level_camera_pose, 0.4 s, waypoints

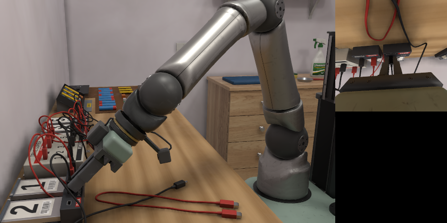R -166 284 581, -69 71 -14, 20 1 -98, 11. Camera 335, 0 25 97, 100 0 0
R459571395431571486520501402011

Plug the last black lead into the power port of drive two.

R459570396430570486520500402026
